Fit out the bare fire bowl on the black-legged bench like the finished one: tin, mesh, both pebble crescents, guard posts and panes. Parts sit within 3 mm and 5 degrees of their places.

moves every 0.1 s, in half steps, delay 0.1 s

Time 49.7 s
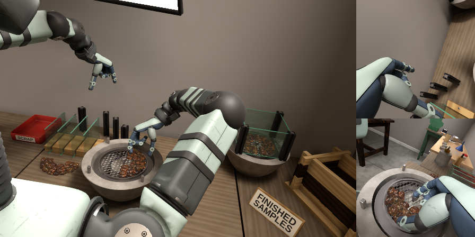C528 R481619412495587451401500510031t513510605i512569605m505536562r492534555e527555366 L442583452500600500441500419060t513510603i513412604m505463563r492466556e386536373

R568492455530500496500e540460429 L446568459500480497500t500494500i500506500
R581492446535500496500e545460412 L437582451501476498500t500495500i500505500
R587492443538500496500e542462402 L434586451500476500500i500501500
R585494447536500494500e534468402 L434586454499476502500t500487501i500514501m500500499r500500499
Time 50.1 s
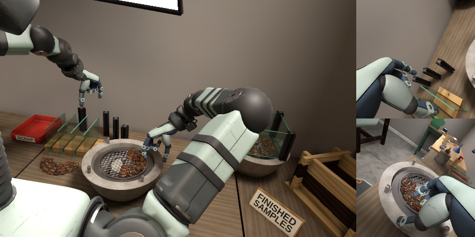C528 R495618404496595469401499511031t513510605i512569605m505536562r492534555e535547351 L432597445501600500453501412046t513501604i513421605m505463562r492466556e373535371

R581496449535500493500 L436588455499476502500t500498500i500502500m499500500
R568496458529500494500 L434588454500476500500t500494500i500506500m499500500
R547496470521500497500 L436586452498476499500t500503499i500495499
R528496479513500498500 L434588454498476499500e464526511
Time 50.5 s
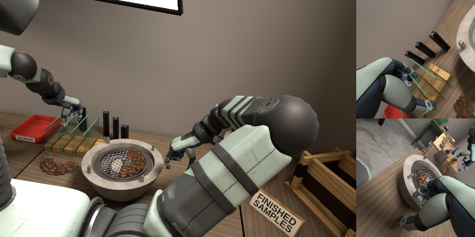C528 R510618395499600492401500511031t513510605i512569605m505536562r492534555e542542330 L420614436500600500467500405036t513494605i513428606m505463562r492466555e362538370

L439586458500478500500t500503500m501500500e470530516
L449584464500482500500
L466576476500486500500
L482564487
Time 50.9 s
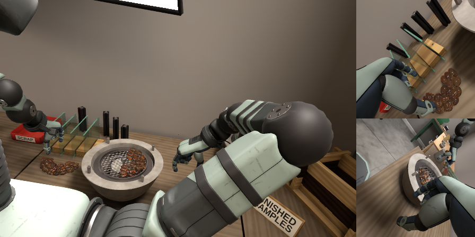C528 R516617392500600500401500511031t513510605i512569605m505536562r492534555e543542325 L406634426501600500485500401040t513497604i513425605m505463562r492466555e356543373

L492550493
L498532496
L500514497500500500500
hold
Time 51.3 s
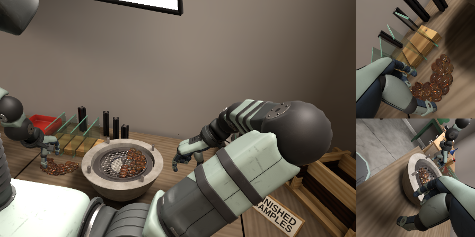C528 R516617392500600500401500511031t513510605i512569605m505536562r492534555e543541325 L404645424501600500488500401040t513497605i513425605m505463562r492466555e356548378

hold
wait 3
L500496500
hold
L498498499
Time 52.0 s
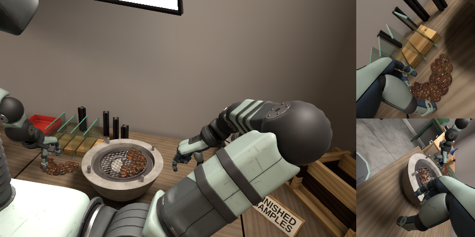C528 R516617392500600500401500511031t513510605i512569605m505536562r492534555e543541325 L404646425501600500488500401040t513497605i513425605m505463562r492466555e357548378

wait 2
L501522498t500497500i500505501
L504544498497500500500t500496500i500507501
L503548500t500496500i500506500
L500540500t500497500i500504500
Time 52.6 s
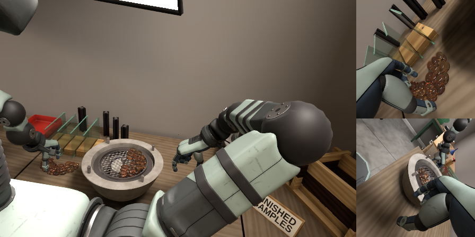C528 R516617392500600500401500511031t513510605i512569605m505536562r492534555e543541325 L404650424500600499489499401037t513495605i513428606m505463562r492466555e358551381

L498524499t500497500i500498500
L498508496t500497500
Lt500497500
Lt500496500
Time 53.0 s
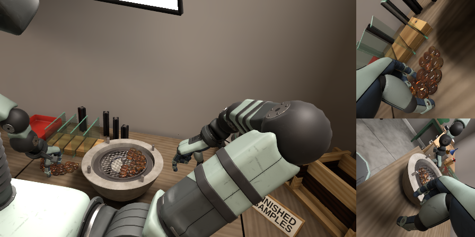C528 R516617392500600500401500511031t513510605i512569605m505536562r492534555e543541325 L404656425500600498488498401033t513491605i513429606m505463562r492466555e359554384

Lt500496500i500499500
Lt500496500i500498500
Lt500496500
Lt500496500
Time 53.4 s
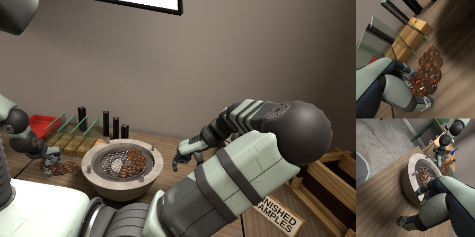C528 R516617392500600500401500511031t513510605i512569605m505536562r492534555e543541325 L404656424500600498489498401029t513487605i513427606m505463562r492466555e359554384

Lt500499500i500501500
Lt500495499i500506500m500500499r500500499
Lt500491498i500510499m500500497r500500497
Lt501489498i501512499
Lt501488498i501512499m500500497
Lt501487498i501512499m500500497r500500498
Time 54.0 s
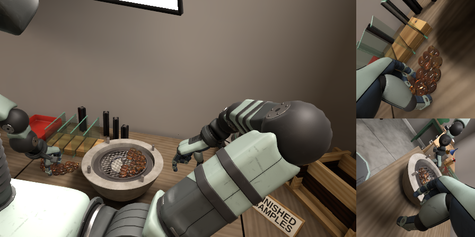C528 R516617392500600500401500511031t513510605i512569605m505536562r492534555e543541325 L404656424500600498489498401025t513484604i513430605m506463560r492466552e359554384

Lr500500498
Lm500500497r500500498
Lr500500498
hold
Lm500500498r500499498
L498494499
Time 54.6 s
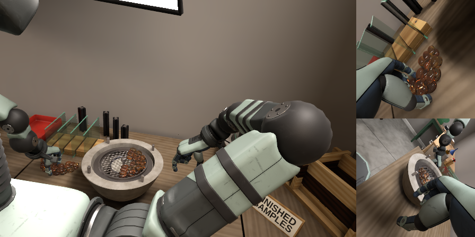C528 R516617392500600500401500511031t513510605i512569605m505536562r492534555e543541325 L404656424500600498489498401024t513483604i513430605m506463556r492466550e359554384

L498474499
L498446499m500499498r499499499
L500422497e487460463
L501410496e483458456
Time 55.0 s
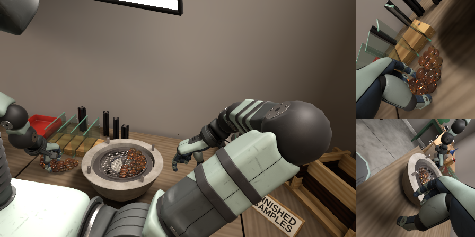C528 R516617392500600500401500511031t513510605i512569605m505536562r492534555e543541325 L404651425501600498489498401025t513483604i513430605m506463554r492465548e359551381

L507406495502506501500
L515406495502516501500
L535412490500534500500
L551422486500548500500
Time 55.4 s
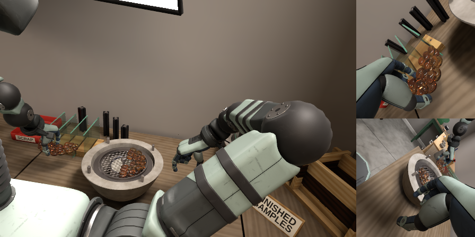C528 R516617392500600500401500511031t513510605i512569605m505536562r492534555e543541325 L406632424500600499483499401025t513483604i513430605m506462552r491465548e355542371

L563442485500560500500
L570460484500566500500
L573478483500568500500
L574486485501568498500
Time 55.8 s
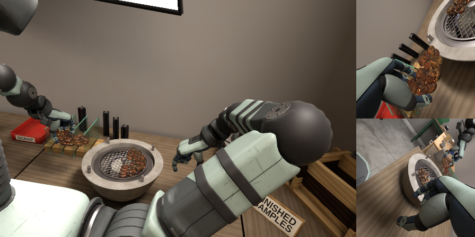C528 R516617392500600500401500511031t513510605i512569605m505536562r492534555e543541325 L419619421499600499445498417025t513483604i513430605m506462552r491464547e353540367

L573492483500568497500
L573494483498568499500
L573494483500568500500
L573494483501568498500
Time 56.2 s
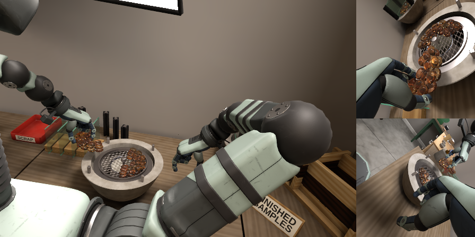C528 R516617392500600500401500511031t513510605i512569605m505536562r492534555e543541325 L435617419500600499411499454025t513483604i513430605m506462552r491464547e358542372

R500500497 L571496482501568498500
L567500484500562500500
L546512487500544500500
L523520491498524499500e526524525
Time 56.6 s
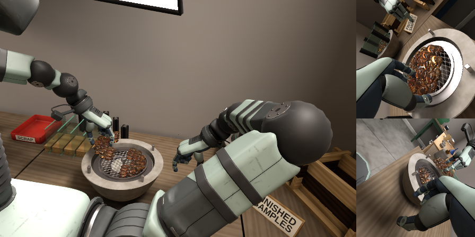C528 R516617392500600500401500511031t513510605i512569605m505536562r492534555e543541325 L450617416499600499400499501025t513483604i513430605m506462552r491464547e371544380

L505518497
L497510497
L496504499
L497500497501500498500
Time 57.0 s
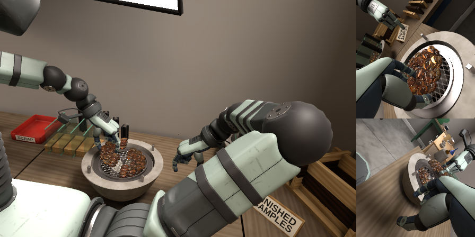C528 R516617392500600500401500511031t513510605i512569605m505536562r492534555e543542325 L454621415500600499401500512025t513483604i513430605m506462552r491464547e374547383

hold
hold
hold
hold
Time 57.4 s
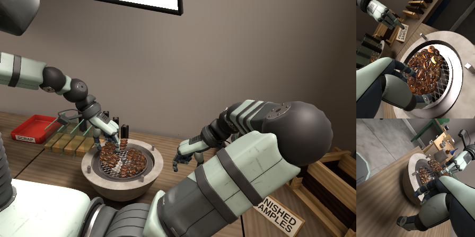C528 R516617392500600500401500511031t513510605i512569605m505536562r492534555e543542325 L454621415500600499401500512025t513483604i513430605m506462552r491464547e374547383

hold
L497498497
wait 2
L498508499
L500520500
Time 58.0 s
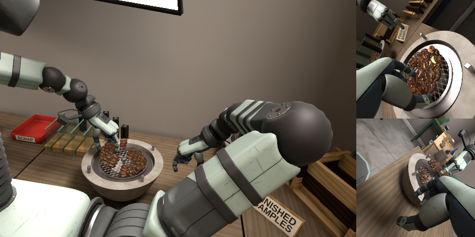C528 R516617392500600500401500511031t513510605i512569605m505536562r492534555e543542325 L454621415500600499401500512025t513483604i513430605m506462552r491464547e374547383

L500526500499500502500
L500524500
L500520500
L498516499
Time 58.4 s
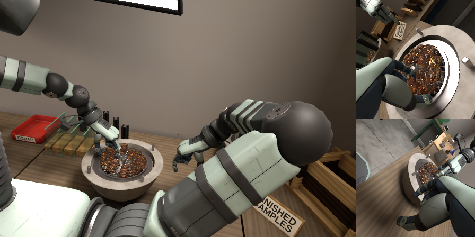C528 R516617392500600500401500511031t513510605i512569605m505536562r492534555e543542325 L454627415499600499401499512025t513483604i513430605m506462552r491464547e375549385

L497514497
L497512497
L498506499
hold
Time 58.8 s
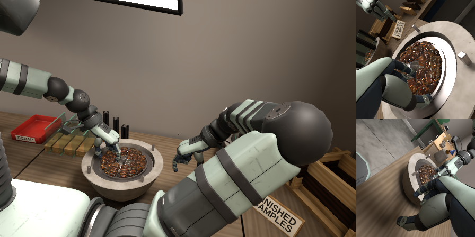C528 R516617392500600500401500511031t513510605i512569605m505536562r492534555e543542325 L454630415499600499401499512025t513483604i513430605m506462552r491464547e376551386

hold
L497502497t500494499i500506500
Lt500501500i500501500
Li500499500
Lt500501500
Lt500501500i500499500
hold
Lt500502500
L498500499
L498486499
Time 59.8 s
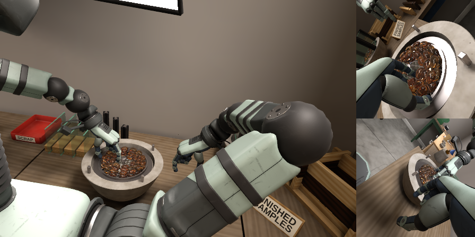C528 R516617392500600500401500511031t513510605i512569605m505536562r492534555e543542325 L454630415499600499401499512027t513485604i513427605m506462552r491464547e376551386

L497466497
L497452497
L497454497
L497466497502500501500t500504500i500501500m500501504r500501503
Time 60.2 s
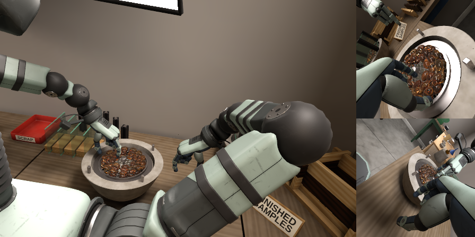C528 R516617392500600500401500511031t513510605i512569605m505536562r492534555e543542325 L454624415499600499401499512029t513486604i513427605m506462552r491464547e375548384

L498482499i500502500m500502506r500501504
L498494499500500500500m500501506r500501505
Li500503500m500500505r500501505
Lm500500504
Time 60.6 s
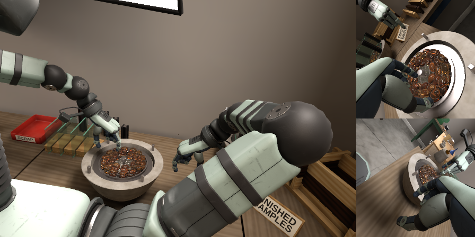C528 R516617392500600500401500511031t513510605i512569605m505536562r492534555e543542325 L454620415499600499401499512031t512489604i513429605m506464558r491466551e375546382

Lt500501500i500501500m500500503
Lt500505501i501495501m499499511
Lt500512501i504488501m498488530
Lt500517499i505483499m499469540
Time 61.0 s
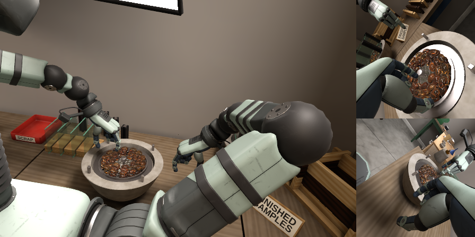C528 R516617392500600500401500511031t513510605i512569605m505536562r492534555e543542325 L454620415499600499401499512032t512491604i513429606m505464564r491466555e375546382

Lt500516498i505487498m500451533r500500501
Li504492498m501460515
Lm501475502
Lm501489499
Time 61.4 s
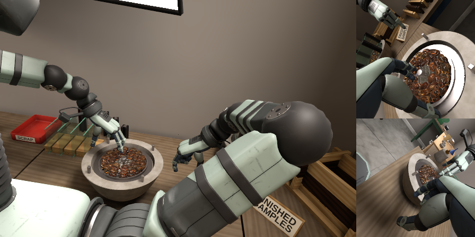C528 R516617392500600500401500511031t513510605i512569605m505536562r492534555e543542325 L454620415499600499401499512080t512509603i519412605m504421606r491466555e375546383

hold
R498498499500504500500 L497500503t500497501i500506501m500506500
R498498499500510500500 L496500510503498500500t500493501i500510501m500511500
R494500500500514500500e539540489 L495500515506496500500t500490501i500512501m500512500
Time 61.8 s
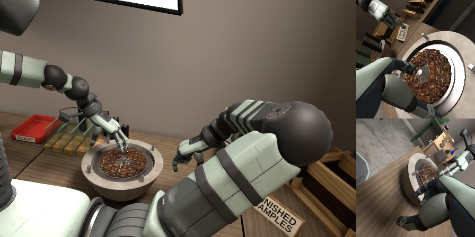C528 R516617392500600500401500512031t513510605i512569605m505536562r492534555e543542325 L454620416499600499401499512081t512510603i520412605m505412605r491466556e375547383

R494500498500516500500e568580485 L496498517506496500500t500489501i500511500m500511500
R502498494500518500500e557574486 L497498519506498500500t500490500i500511500m500510500
R504498495500524500500e533548483 L496502529507496501500t500489500i500504500m500505500
R498496496500538500500e533558481 L490504557514492499500t500496500i500504500m500504500
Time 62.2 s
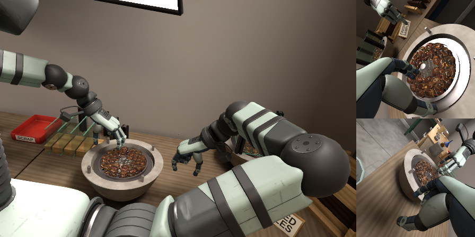C528 R515617392500600500402500522031t513510605i512569605m505536562r492534555e553554322 L454620419499600502400499509062t512500605i520426605m505426605r491466556e376547383

R495496496500548500500e538574477 L485504588521488500500t500496500
R498498496500548500500 L488504600524486500500
R500500497501536498500 L489504601526484501500t500501500i501500500
R498498499501518498500 L488504603526484501500t500498500i500501500
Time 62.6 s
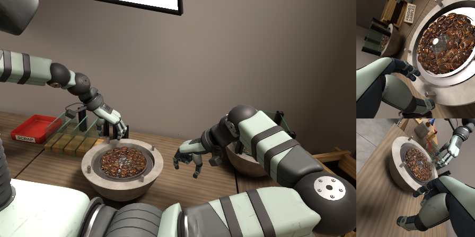C528 R516617392499600500413499549031t513510605i512569605m505536562r492534555e560567317 L452621434498599513400498503049t512493605i520431605m505431605r491466556e379549385

L488504603527484499500t500497500i500502500m500502500
R497498497498500499500 L488506600525486498500t500501500i500501500m501500500
L488506600524486500500t500499500i500499500m500499500
R497500497500500500500 L489504599526486501500i500499500m500499500
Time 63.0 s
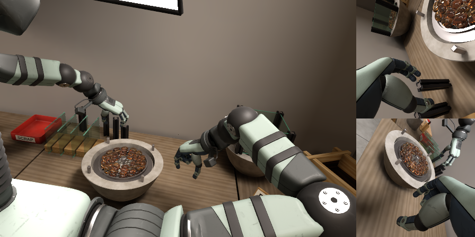C528 R516617392500600500419500559031t513510605i512569605m505536562r492534555e561569316 L449623460495594533401498489046t512491605i520432605m505432605r491466556e386555389

L491504587523486501500
L493502563517490499500
L494500537511494499500
L494498516
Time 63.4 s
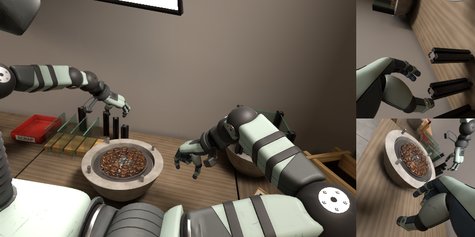C528 R516617392500600500419500559031t513510605i512569605m505536562r492534555e561569316 L448624479490588546402500480047t512491605i520431605m505431605r491466556e393564393

L496498502
hold
R500498497
hold
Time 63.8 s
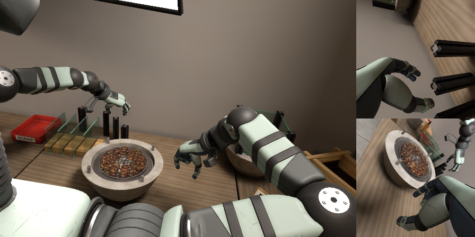C528 R516617392500600500419500559031t513510605i512569605m505536562r492534555e561569316 L447624481490587548402500479047t512490605i520431605m505431605r491466556e394565394

hold
L496514499t500498500i500502500m500502500
L494530498502498501500t500495500i500505500m500505500
L494540498
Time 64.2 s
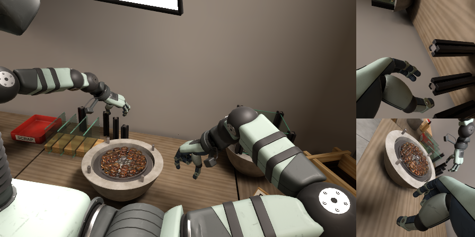C528 R516617392500600500419500559031t513510605i512569605m505536562r492534555e561569316 L447626481489587548402500478045t512490605i520432605m505432605r491466556e394566394

L497538497t500495500i500505500m500505500
L498534496t500496500i500505500m500505500
L498528496t500496500i500506500m500505500e496524507
L497514497t500496500i500506500m500505500
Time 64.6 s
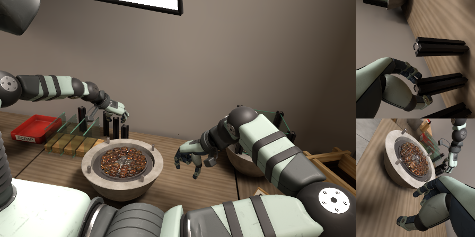C528 R516617392500600500419500559031t513510605i512569605m505536562r492534555e561569316 L446634481489587548402499478033t512484605i520439605m505438605r491466556e394569395

Lt500495500i500506500m500505500
Lt500495500i500506500m500505500
Lt500495500i500506500m500505500
Lt500495500i500506500m500505500
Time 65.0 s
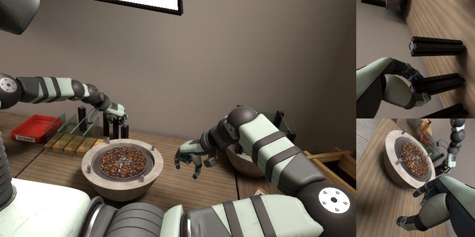C528 R516617392500600500419500559031t513510605i512569605m505536562r492534555e561569316 L446636481489587548403499478022t513480605i520445606m505444605r491466556e393571396

Lt500500499i500501500m500503500
Lt501493498i499504499m500502499r500500499
Lt501487497i499506498m500503498r501500498
L497494497t502482495i499508497m500505497
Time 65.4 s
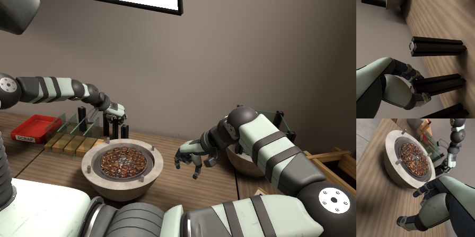C528 R516617392500600500419500559031t513510605i512569605m505536562r492534555e561569316 L446635481489587548403499478020t513480605i520447606m505446605r491466555e393571396

L497474497t501484496r500500497
L497448497t501484496i498509497m500507498
L498424496r500500498
L498412493r500500498
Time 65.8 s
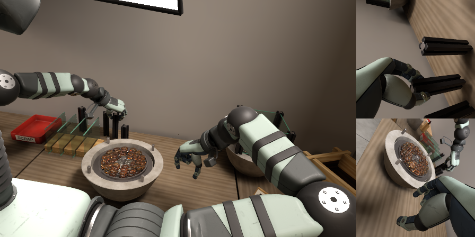C528 R516617392500600500419500559031t513510605i512569605m505536562r492534555e561569316 L446629482489587548402500478019t512478604i520447606m506446605r491466552e393568395

L500406487
L504406480m499507497r500500498
L511414462500502500500
L518422442500506500500t502484496r500499498
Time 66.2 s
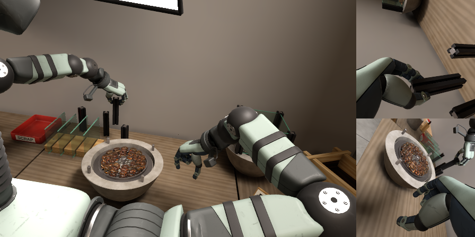C528 R516617392500600500419500559031t513510605i512569605m505536562r492534555e561569316 L447609479489587548402500478019t512478605i520447606m505446605r492466550e394559391

L528442421500508500500
L536460407500508500500
L539480396500510500500r500499499e478456465
L542492393500510500500e481464467
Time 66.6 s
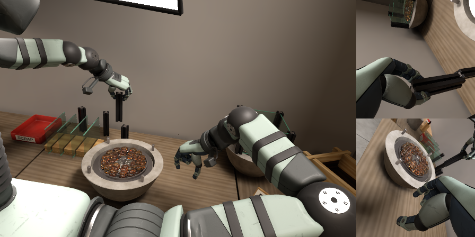C528 R516617392500600500419500559031t513510605i512569605m505536562r492534555e561569316 L455598462492587549401500484019t513478605i520447606m505447605r492465548e390545382

L540498392498510499500
L542498391498510499500
L543496392501510498500
L543498392500510500500
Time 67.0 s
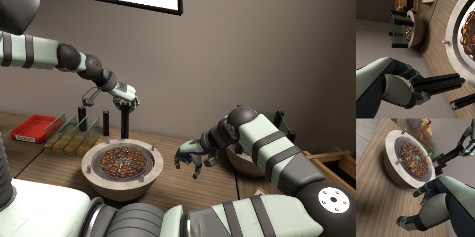C528 R516617392500600500419500559031t513510605i512569605m505536562r492534555e561569316 L464598439496587550400500491019t513478605i520447606m505447605r492465548e387537375

L544498390500512500500
L543498392500512500500
L542498391500510500500
L542498393498510499500
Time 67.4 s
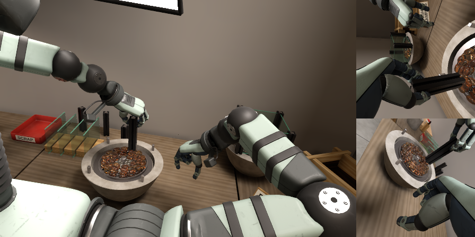C528 R516617392500600500419500559031t513510605i512569605m505536562r492534555e561569316 L475597416500586550400501499019t513478605i520447606m505447605r492465548e389531367

L541498398498510499500e522486474
L536498409500510500500
L525496432
L515498455500504500500
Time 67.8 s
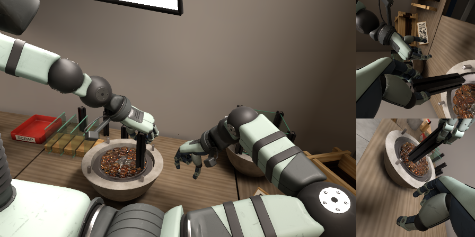C528 R516617392500600500419500559031t513510605i512569605m505536562r492534555e561569316 L483597398504586550400501506019t513478605i520447606m505447605r492465548e393527360

L508498472
L503498484498502499500t500484495i499509497r500499499
hold
L498498496
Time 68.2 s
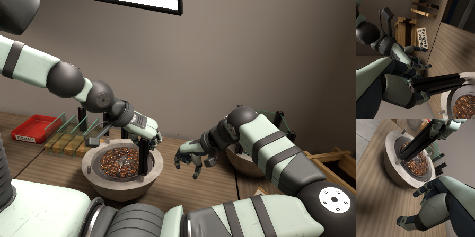C528 R516617392500600500419500559031t513510605i512569605m505536562r492534555e561569316 L486596391505587550400501508019t513478605i520447606m505447605r492464548e395526357

hold
hold
L496508499501500498500
L494518498
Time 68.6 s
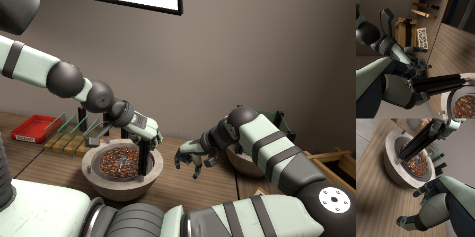C528 R516617392500600500419500559031t513510605i512569605m505536562r492534555e561569316 L486596391505587550400502508019t512478605i520447606m505446605r492464547e395526357

L494520498501500498500
L497516497
L498518499
L498520499
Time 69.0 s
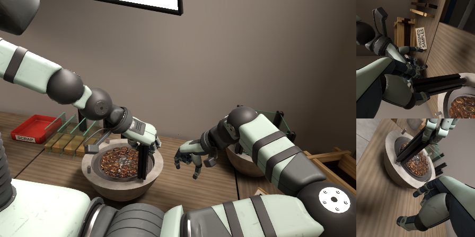C528 R516617392500600500419500559031t513510605i512569605m505536562r492534555e561569316 L485601391506586550400502508019t512478605i520447606m505446605r492464547e396527358

L497520497
L497516497
L497510497
Lt502484496
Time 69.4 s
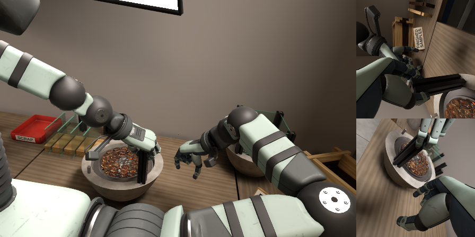C528 R516617392500600500419500559031t513510605i512569605m505536562r492534555e561569316 L486605391506586550400502508019t512478605i520447606m505446605r492464547e398528360

hold
hold
Lt501492498i500504499m500503499
L497500500t500499500i500500501m500500501
Lt500501500i500499500m500499500
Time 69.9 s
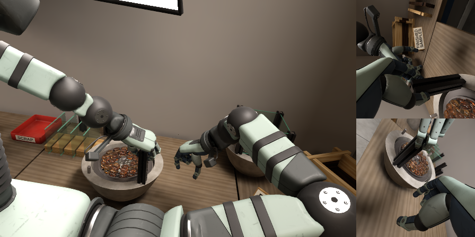C528 R516617392500600500419500559031t513510605i512569605m505536562r492534555e561569316 L485605391506586550400502508019t511479605i520447606m505446605r492464547e398528360

hold
Lt500501500i500499499m500499499
Lm500499500
Lt500505500i500495500m500494500
Lt501507500i500490500m500492500r500501504
Lt501509500i500488500m500489500
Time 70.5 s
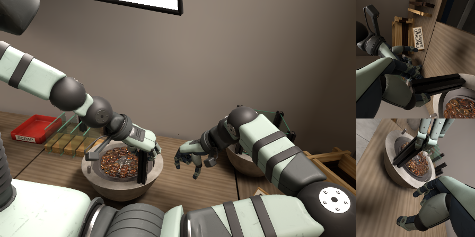C528 R516617392500600500419500559031t513510605i512569605m505536562r492534555e561569316 L485605391506586550400502508025t511481605i520444605m505443605r492464547e398528360

Lt501507500i500490500m500491500r500501504
Lr500501504
Lr500501504
Lr500501504
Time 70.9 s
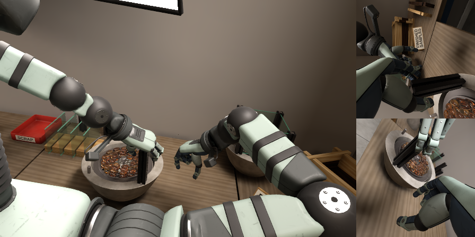C528 R516617392500600500419500559031t513510605i512569605m505536562r492534555e561569316 L485605391506586550400502508045t512490605i520432606m505432605r492465552e398528360

hold
L497486497
L497464497
L492448509498494496500
